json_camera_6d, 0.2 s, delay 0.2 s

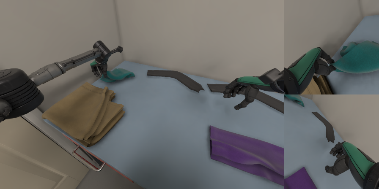R 352 24 422, -6 72 69, -5 -69 72, 46, tips 15 17 125, 21 77 126, 4 78 125, -13 77 121, -28 80 109. L -240 -125 685, -3 71 71, 66 54 -52, 0, tips 15 -37 125, 21 -50 126, 8 -50 125, -12 -47 122, -28 -49 109. Base. Head 8 30. Camera 1222, -3 -74 -67
{"right": {"position": [0.352, 0.024, 0.422], "rotation": [-0.997, -0.005, -0.077, -0.053, -0.690, 0.722], "gripper": 0.046, "thumb": [0.015, 0.017, 0.125], "index": [0.021, 0.077, 0.126], "middle": [0.004, 0.078, 0.125], "ring": [-0.013, 0.077, 0.121], "little": [-0.028, 0.080, 0.109]}, "left": {"position": [-0.240, -0.125, 0.685], "rotation": [0.751, -0.454, 0.480, 0.660, 0.544, -0.518], "gripper": 0.000, "thumb": [0.015, -0.037, 0.125], "index": [0.021, -0.050, 0.126], "middle": [0.008, -0.050, 0.125], "ring": [-0.012, -0.047, 0.122], "little": [-0.028, -0.049, 0.109]}, "base": [0.000, 0.000, 0.000], "head": [0.139, 0.523]}

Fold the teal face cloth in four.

{"right": {"position": [0.352, 0.024, 0.422], "rotation": [-0.997, -0.005, -0.077, -0.052, -0.690, 0.722], "gripper": 0.046, "thumb": [0.015, 0.017, 0.125], "index": [0.020, 0.078, 0.125], "middle": [0.004, 0.078, 0.125], "ring": [-0.013, 0.078, 0.121], "little": [-0.028, 0.079, 0.109]}, "left": {"position": [-0.209, -0.180, 0.641], "rotation": [0.808, -0.408, 0.426, 0.585, 0.646, -0.491], "gripper": 0.000, "thumb": [0.021, -0.083, 0.098], "index": [0.018, -0.024, 0.111], "middle": [0.005, -0.038, 0.119], "ring": [-0.012, -0.046, 0.122], "little": [-0.028, -0.049, 0.109]}, "base": [0.000, 0.000, 0.000], "head": [0.139, 0.523]}
